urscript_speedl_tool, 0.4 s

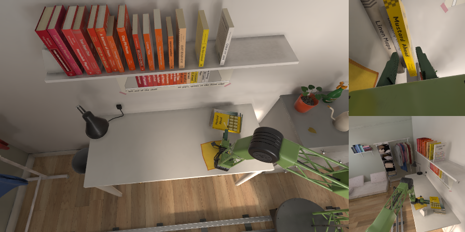R 351 1257 593, 24 4 97, 1 -100 4, 42. Base. Camera 2093, -1 87 50, 100 2 0

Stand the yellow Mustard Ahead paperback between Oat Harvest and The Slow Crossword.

speedl(in_tool([-0.001, -0.005, 0.103, -0.02, 0.01, 0.00]), a=5)
rq_move(151)
set_base([0.000, 0.000, 0.000])
